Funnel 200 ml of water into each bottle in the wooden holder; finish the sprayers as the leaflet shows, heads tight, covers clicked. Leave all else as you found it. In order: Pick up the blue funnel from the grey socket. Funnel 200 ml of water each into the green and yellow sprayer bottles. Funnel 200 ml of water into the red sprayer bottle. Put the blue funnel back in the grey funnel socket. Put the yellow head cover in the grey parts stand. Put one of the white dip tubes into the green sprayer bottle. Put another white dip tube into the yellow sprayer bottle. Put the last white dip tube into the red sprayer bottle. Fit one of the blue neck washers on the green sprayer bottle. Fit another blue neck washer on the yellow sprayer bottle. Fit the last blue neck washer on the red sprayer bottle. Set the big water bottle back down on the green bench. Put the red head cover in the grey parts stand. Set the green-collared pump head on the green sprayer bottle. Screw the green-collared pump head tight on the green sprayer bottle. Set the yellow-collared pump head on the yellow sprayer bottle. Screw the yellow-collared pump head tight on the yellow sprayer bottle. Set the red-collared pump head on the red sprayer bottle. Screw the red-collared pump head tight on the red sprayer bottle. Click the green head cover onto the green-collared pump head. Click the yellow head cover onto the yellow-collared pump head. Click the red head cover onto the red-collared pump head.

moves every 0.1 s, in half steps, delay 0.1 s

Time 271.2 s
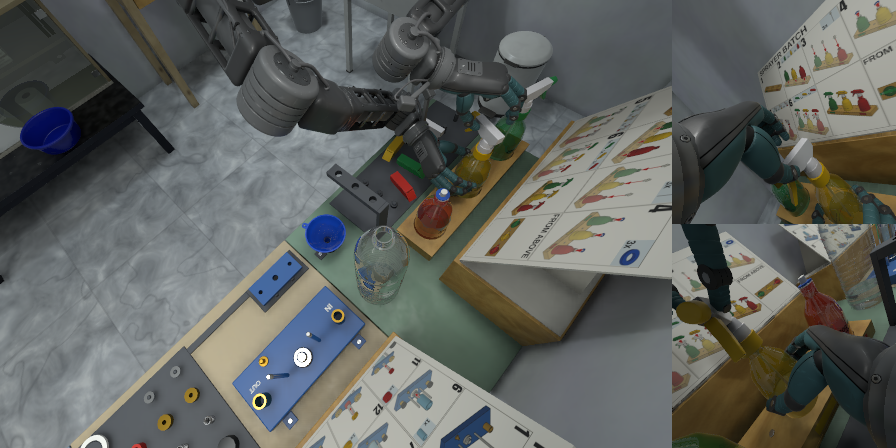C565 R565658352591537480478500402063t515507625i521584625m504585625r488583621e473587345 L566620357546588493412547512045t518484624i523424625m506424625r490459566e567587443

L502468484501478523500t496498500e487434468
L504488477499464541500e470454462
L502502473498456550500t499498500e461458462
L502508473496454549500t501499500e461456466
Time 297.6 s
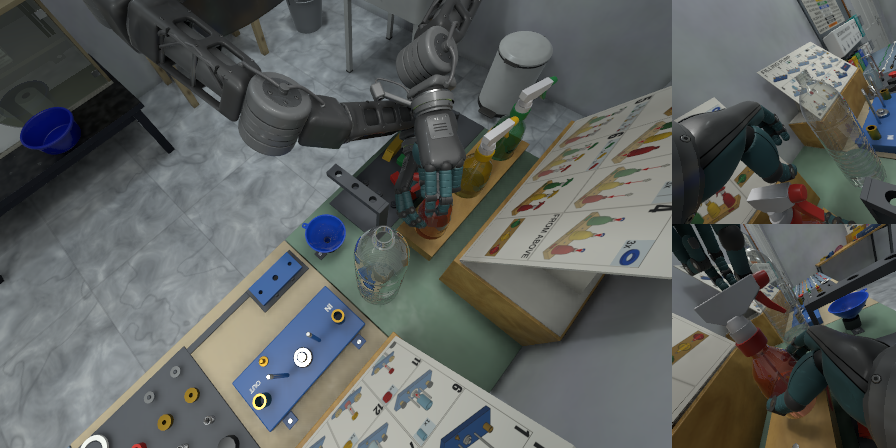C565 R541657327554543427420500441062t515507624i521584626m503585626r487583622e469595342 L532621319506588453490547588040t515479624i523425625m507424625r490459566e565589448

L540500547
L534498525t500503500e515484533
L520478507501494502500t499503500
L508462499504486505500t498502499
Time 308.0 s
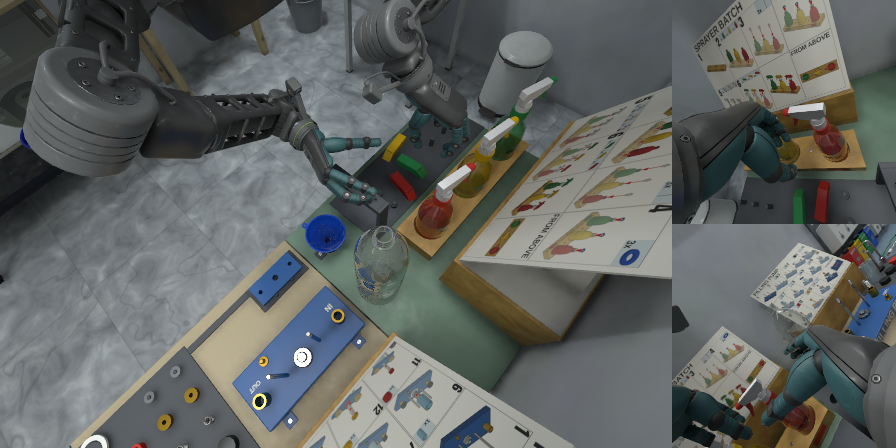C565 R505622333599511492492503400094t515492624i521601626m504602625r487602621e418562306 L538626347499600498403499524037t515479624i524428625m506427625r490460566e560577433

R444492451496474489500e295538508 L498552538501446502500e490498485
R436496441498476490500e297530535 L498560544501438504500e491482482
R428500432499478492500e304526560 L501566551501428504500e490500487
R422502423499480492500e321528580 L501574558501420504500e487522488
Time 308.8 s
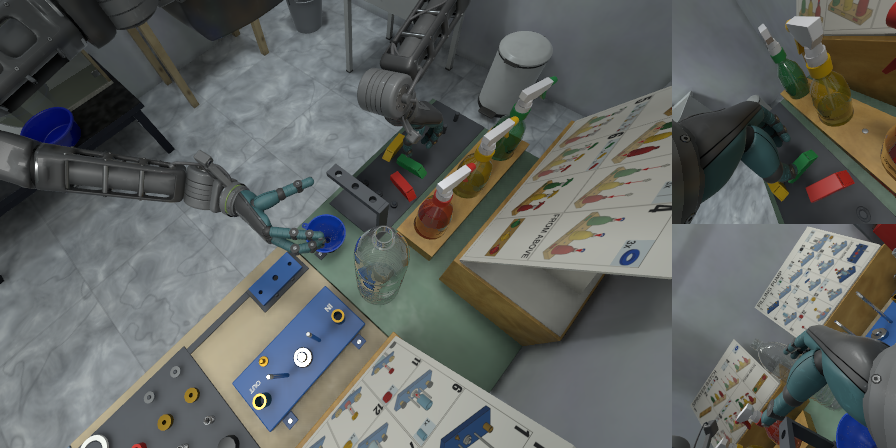C565 R478620308598498522522500402094t515492624i521601626m504602625r487602621e353571327 L537654367497600496425495434037t515479624i524428625m506427625r490460566e556586432

R453502452501490497500e478490520 L499562513500480500500
R474500474 L500536500500494500500
R489500489499498498500
L500502500
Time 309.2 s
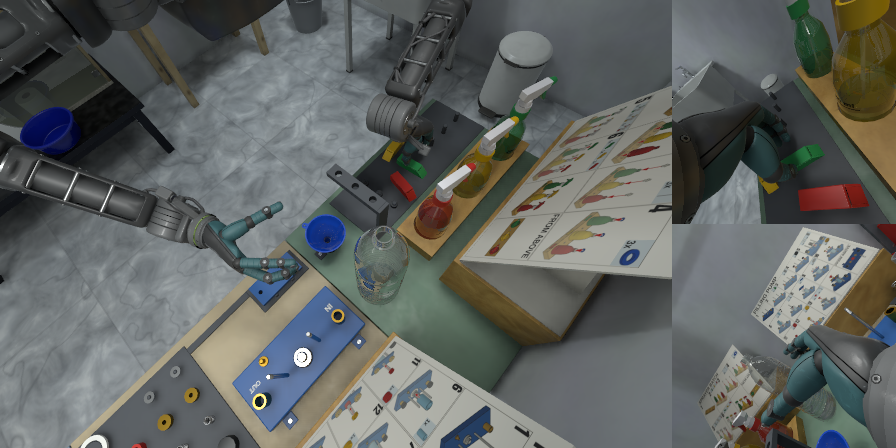C565 R469620300596497528528501404094t515492624i521601626m504602625r487602621e350569330 L536665370497600496436494424037t515479624i524428625m506427625r490460566e555591432

L500500500
hold
hold
R502498499
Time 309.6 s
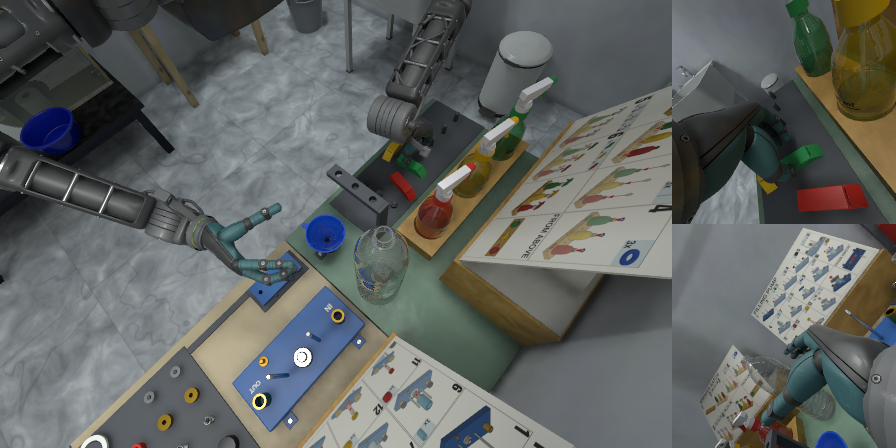C565 R469621300596496528528500404094t515492624i521601626m504602625r487602621e350569330 L537665370497600496436494424037t515479624i524428625m506427625r490460566e554591432

hold
hold
R500498500
hold
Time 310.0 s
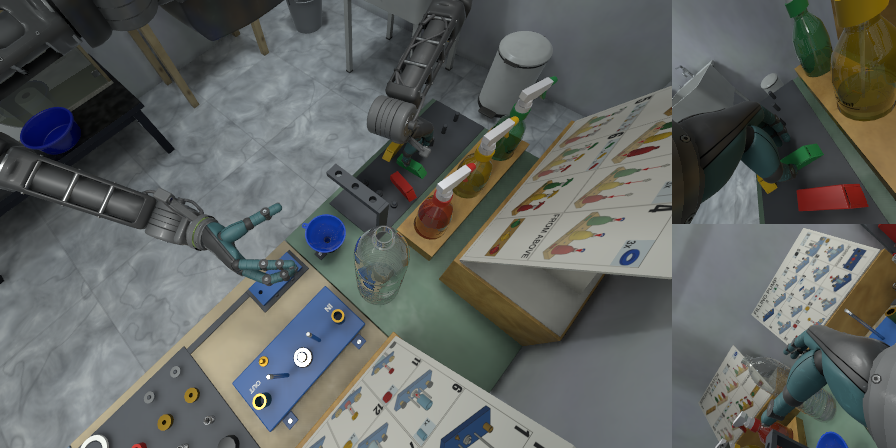C565 R469620300596496528528500404094t515492624i521601626m504602625r487602621e350569330 L536665370497600496436494424037t515479624i524428625m506427625r490460566e554591432

hold
L497514499500498500500t500496500i500505500m500505500
L497530497501496502500
L497536497t500496500i500505500m500505500
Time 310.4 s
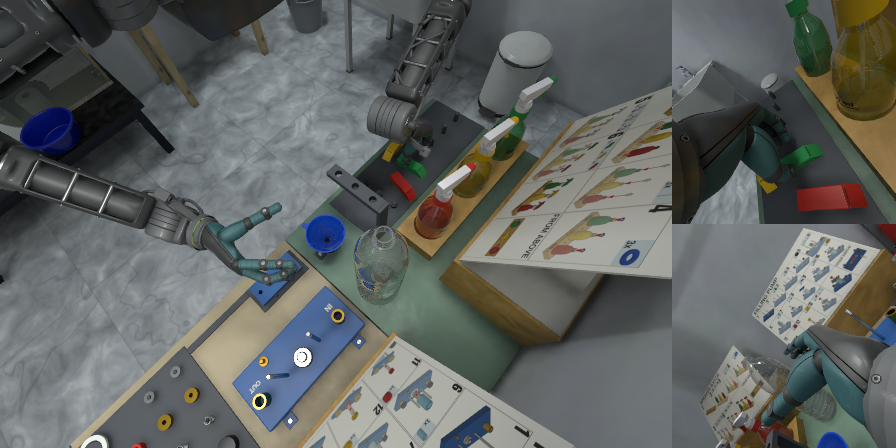C565 R469620300596496528528500404094t515492624i521601626m504602625r487602621e350569330 L536667370496600496436494423033t515477624i524430625m506430625r490460566e553593431

L499532496t500496500i500505500m500505500
L500518500t500496500i500505500m500505500
L498508501i500505500m500505500
Lt500496500i500505500m500505500
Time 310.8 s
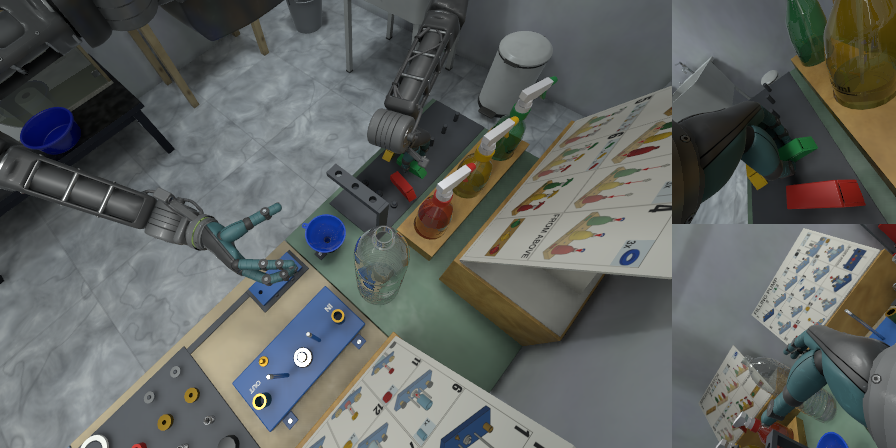C565 R469620300596496528528500404094t515492624i521601626m504602625r487602621e350569330 L536672370496600496437494423022t515473624i524436625m506436626r490460566e552595431

Lt500499500i500501500m500501500
Lt500491498i499503499m500503498r500500499
Lt501484495i499506497m500506496r500500497
Lt502479494i498509497m499509496
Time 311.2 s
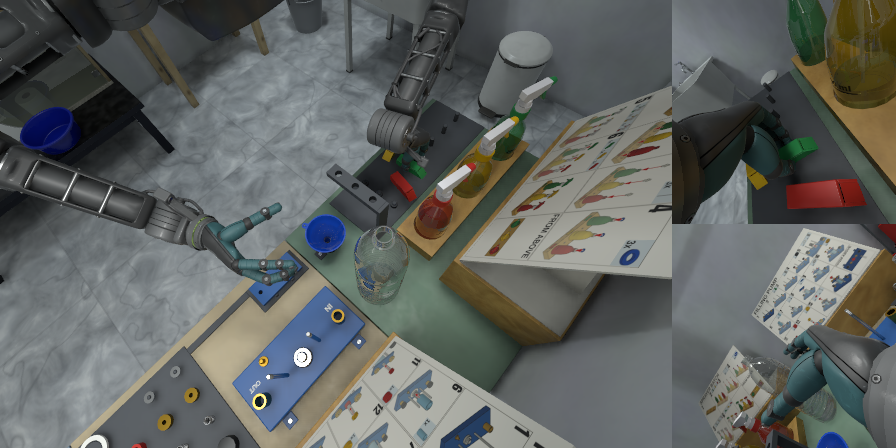C565 R469620300596496528528500404094t515492624i521601626m504602625r487602621e350569330 L536673370496600496437494423020t515472624i524437626m506437625r490460565e552595431

L500496500t502481494r500500497
L500476500t502481494i498510497m499510496r500500497
L504452500500502500500
L514428503500514500500r500500497
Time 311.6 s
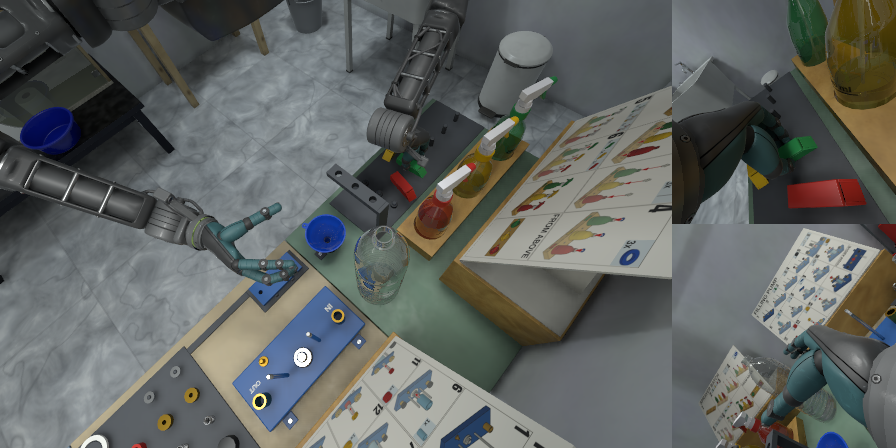C565 R469620300596496528528500404094t515492624i521601626m504602625r487602621e350569330 L536671370496600496437494423018t515470624i523437625m506437625r490460562e552594431

L530412505500528500500r500499497e536430514
L549408509500550500500e548400528
L565412513500568500500e551400547
L573418516500580500500r500499498e552414572
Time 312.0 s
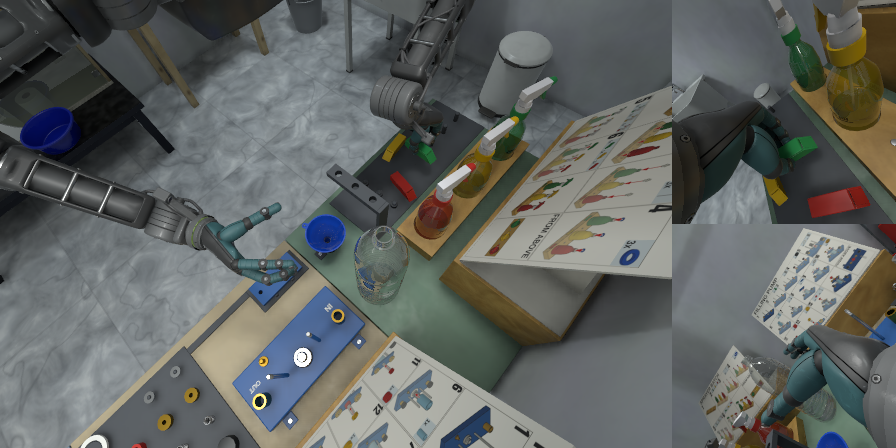C565 R469620300596496528528500404094t515492624i521601626m504602625r487602621e350569330 L543652371495600496419494441018t515470624i523437625m506437625r490459558e562576438

L571418517500582500500e549420586
L572418514500584500500
L572416514500584500500
L572418514500582500500
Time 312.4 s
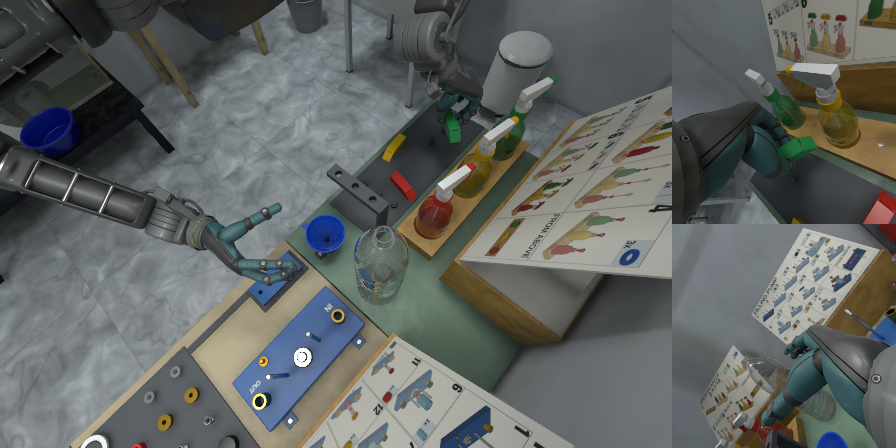C565 R469620300596496528528500404094t515492624i521601626m504602625r487602621e350570330 L556637374494600499401494489018t515470624i523437625m506437625r490458556e569564451

L572420514500582500500
L580424511500584500500
L588432506500584500500
L594446497500580500500
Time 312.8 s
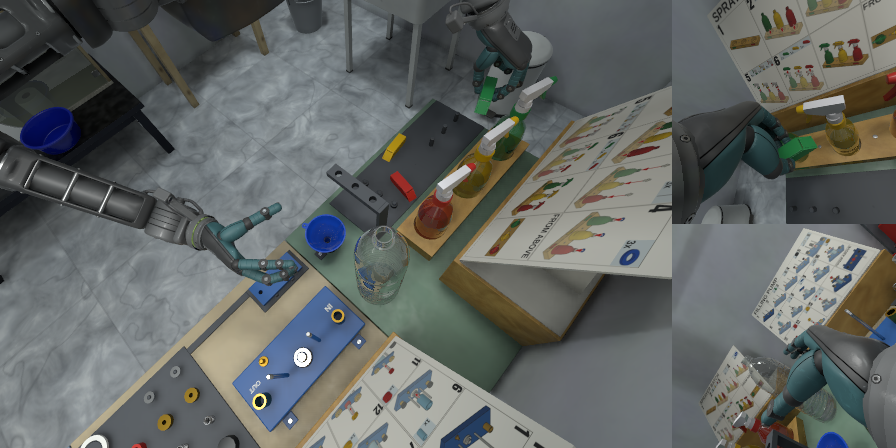C565 R469620300596496528528500404094t515492624i521601626m504602625r487602621e350569330 L573619377495600503415494552018t515470624i523437625m506437625r490458556e573557480

L591462492498574501500
R499500498 L570490492498556501500
L543512496497534499500e500506506
L519516499499516498500t501482494r500499499
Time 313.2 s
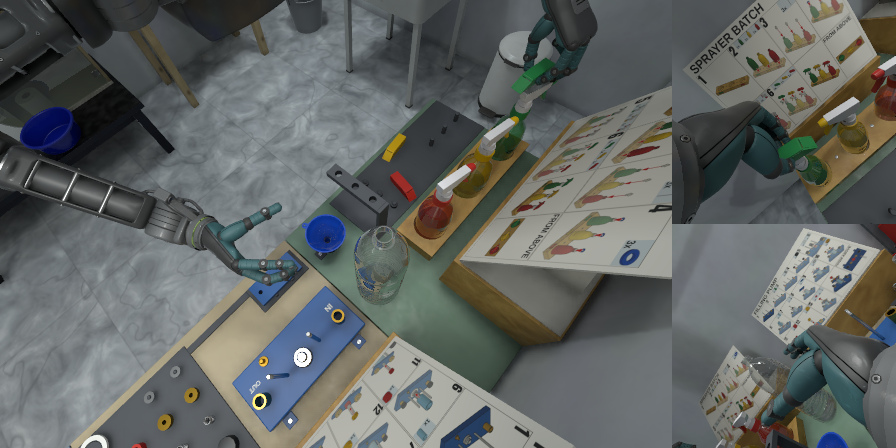C565 R469620300596496528528500404094t515492624i521601626m504602625r487602621e350569330 L590613376497600505447494584018t515470624i523437625m506437625r490458556e573558485

hold
L500502500
hold
hold
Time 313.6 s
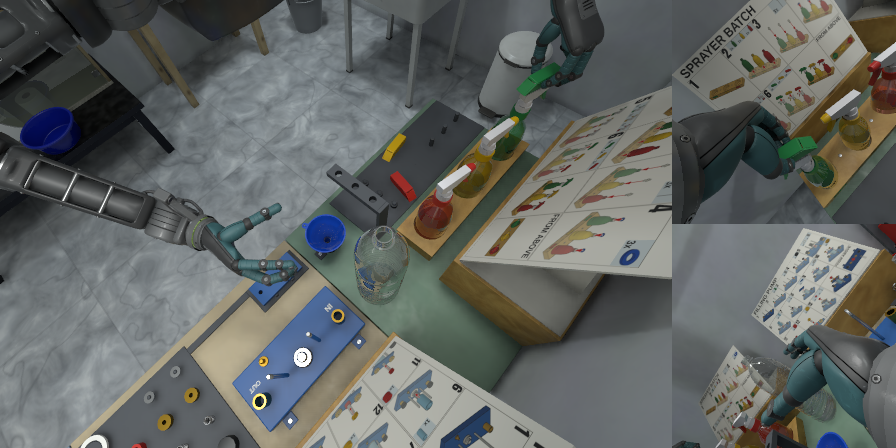C565 R469620300596496528528500404094t515492624i521601626m504602625r487602621e350569330 L591615376498600504450495587018t515470624i523437625m506437625r490457555e573558485

hold
L501504502
L499508503
L499512503
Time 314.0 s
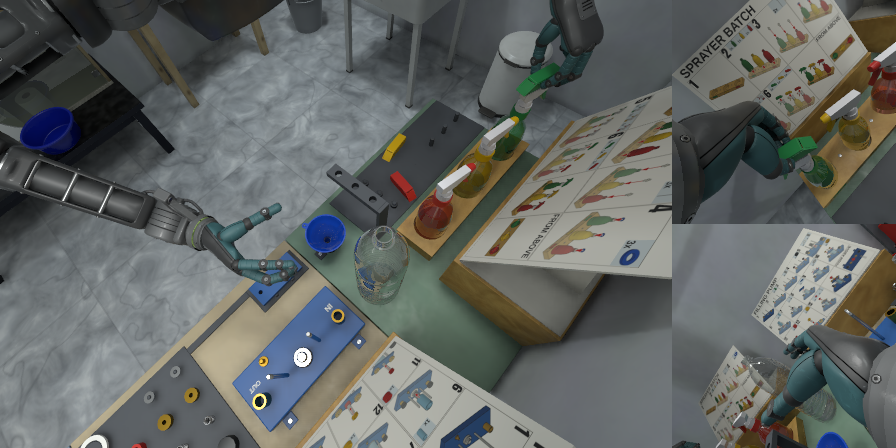C565 R469620300596496528528500404094t515492624i521601626m504602625r487602621e350569330 L591615376498600504450495587018t515470624i523437625m506437625r490457555e573558486

L498514501
L500516500
L500518500
L500518500
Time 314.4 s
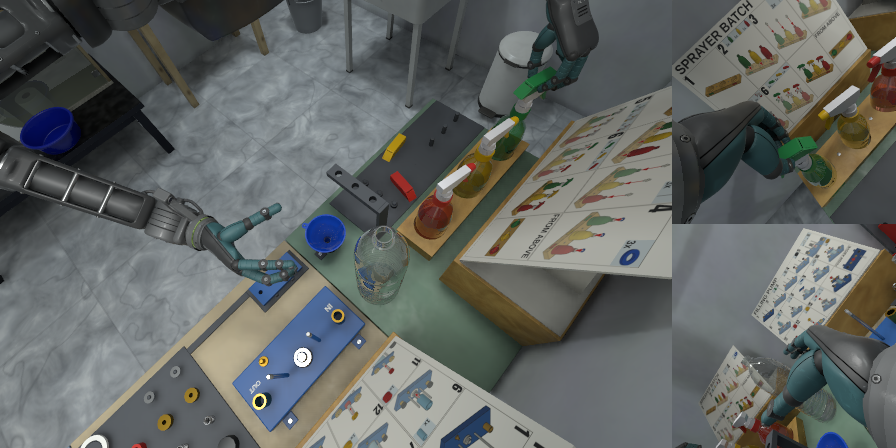C565 R469620300596496528528500404094t515492624i521601626m504602625r487602621e350569330 L591618376498600504450495587018t515470624i523437625m506437625r490457555e573559486

L500518500
L500514500
L500510500
L500506500
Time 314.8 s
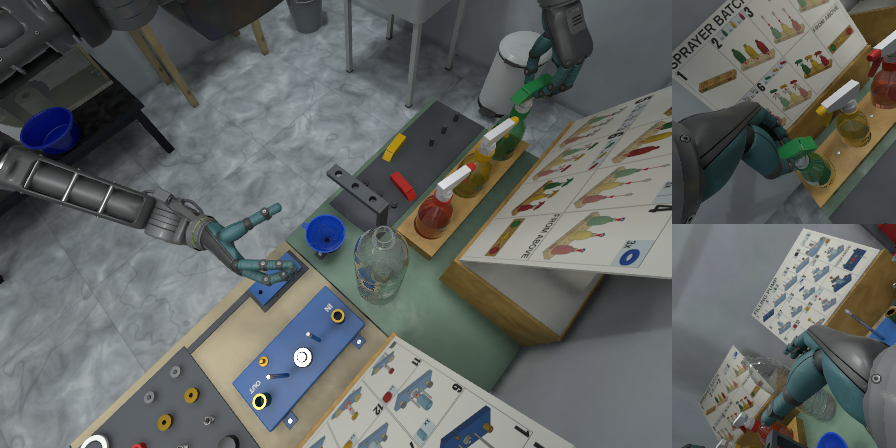C565 R469620300596496528528500404094t515492624i521601626m504602625r487602621e350569330 L591621376498600504450495587018t515470624i523437625m506437625r490457555e573560485

hold
hold
hold
L500504500t502471488i498516494m500515494r500500501
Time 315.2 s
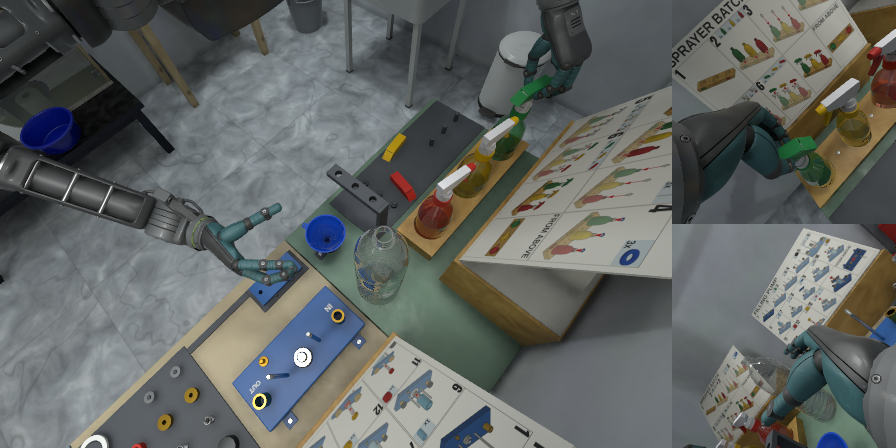C565 R469620300596496528528500404094t515492624i521601626m504602625r487602621e350569330 L591622376498600504450495587018t515470624i523437625m506437625r490457555e573561485

L500508500t505459479i497523490m499521490
L500514500502498499500t505458478i497523490
L499520503t505457477i497523490m499521489
L499524503
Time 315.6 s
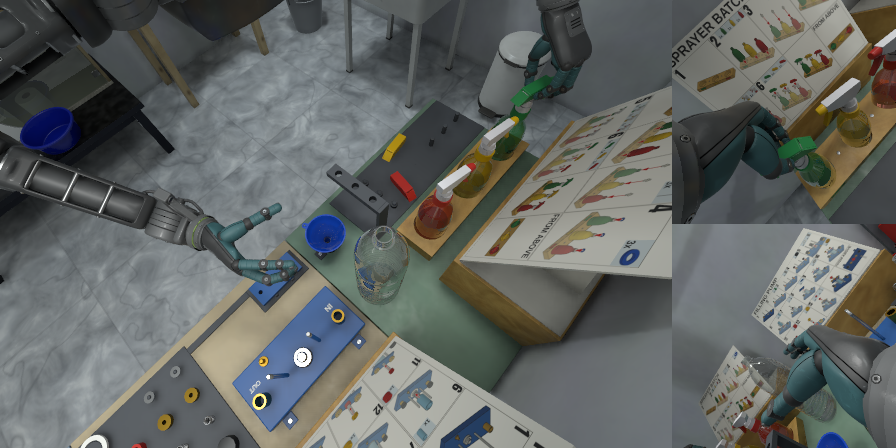C565 R469620300596496528528500404094t515492624i521601626m504602625r487602621e350569330 L591622375499600504450496586017t514470624i522438625m502439625r490457556e573561485

L498528505
L495530504
L493532505t506456477r500500499
L493532505
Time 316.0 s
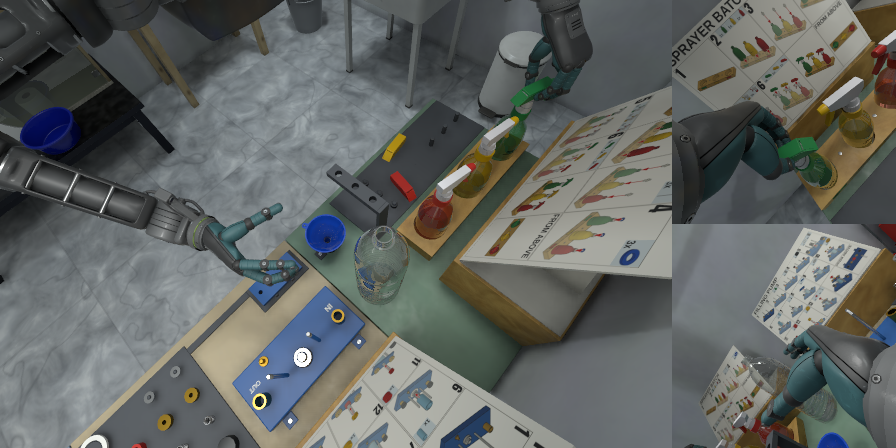C565 R469620300596496528528500404094t515492624i521601626m504602625r487602621e350569330 L592623375499600504449496586016t514471624i524440625m511439624r490457556e573561485

hold
hold
L498500501t503476492i498511497m497511496
L500498500t501500500i500500501m500501500
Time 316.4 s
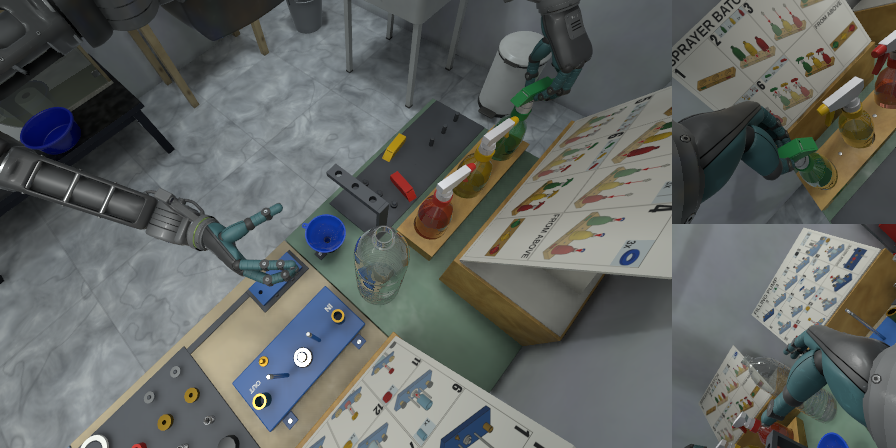C565 R469620300596496528528500404094t515492624i521601626m504602625r487602621e350569330 L592623375499600504449496586016t514471624i523440624m510439624r490457555e573561485

Lt500502500i500498500m501498500
L500500500t500504499i500496499m501496499
Lt500507500i500490500m500490500r500501503
L499494498i500490500m499491500r500501505
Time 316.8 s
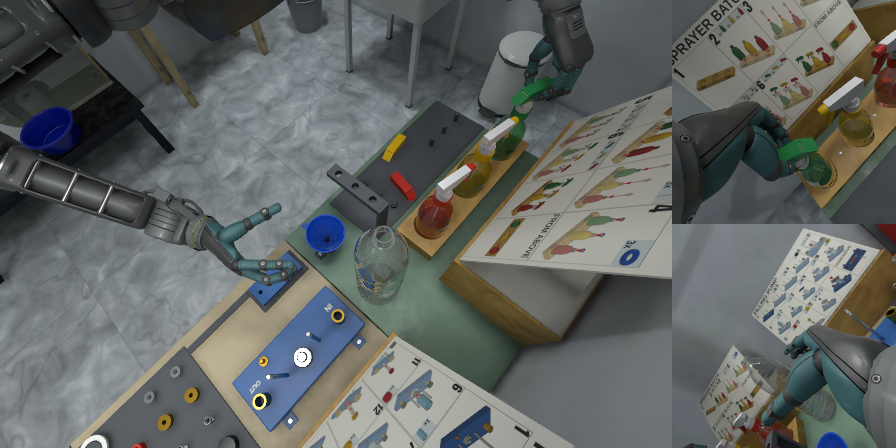C565 R469620300596496528528500404094t515492624i521601626m504602625r487602621e350569330 L592622375498600505449495586024t514475624i524437625m511436624r490457555e573561484

L501474497t501504501i500493501m497494501r500501506
L498456501t501500500r500501505
L482454514500498500500m497500500r500501505
L457468528500494500500m498500500r500502504
